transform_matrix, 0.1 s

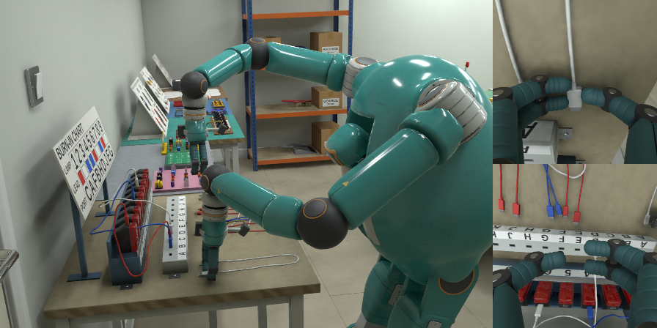R 509 -169 179, 3 1 -100, -13 99 0, 18, tips 0 -18 129, 12 17 131, -12 17 130. L 496 69 0, 12 0 -99, 1 100 0, 10, tips 0 15 130, 12 -11 130, -12 -14 131. Base. Camera 521 1140 587, -11 -95 -29, -99 12 -4
right matrix: -0.991 -0.128 0.031 0.509 -0.128 0.992 0.007 -0.169 -0.032 0.003 -0.999 0.179; gripper: 0.018; thumb: 0.000 -0.018 0.129; index: 0.012 0.017 0.131; middle: -0.012 0.017 0.130
left matrix: -0.993 0.006 0.120 0.496 0.005 1.000 -0.002 0.069 -0.120 -0.002 -0.993 0.000; gripper: 0.010; thumb: 0.000 0.015 0.130; index: 0.012 -0.011 0.130; middle: -0.012 -0.014 0.131
base: 0.000 0.000 0.000

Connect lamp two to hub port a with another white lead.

right matrix: -0.991 -0.128 0.031 0.509 -0.128 0.992 0.007 -0.168 -0.032 0.002 -0.999 0.179; index: 0.012 0.017 0.130; middle: -0.012 0.017 0.131
left matrix: -0.993 0.006 0.121 0.496 0.006 1.000 0.000 0.070 -0.121 0.000 -0.993 -0.002; gripper: 0.011; thumb: 0.000 0.017 0.129; index: 0.012 -0.007 0.131; middle: -0.012 -0.014 0.130
